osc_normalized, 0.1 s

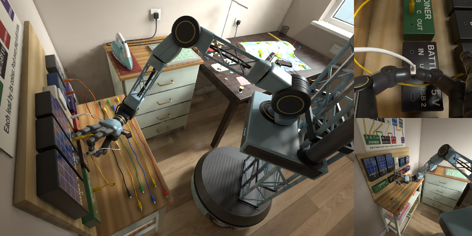R 737 473 862, -1 100 4, 4 -4 100, 3, tips 0 -15 158, 30 94 177, 0 12 160, -30 94 177. Base. Camera 335 702 1519, 18 -64 -75, -92 -37 10

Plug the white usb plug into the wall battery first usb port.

[0.008, 0.011, -0.002, 0.005, 0.005, -0.018, 1.00, 0.000, 0.000, 0.000, 0.000, 0.000, 0.000, 0.000, 0.000, 0.000, 0.000, 0.000, 0.000, 0.000, 0.000, 0.000]
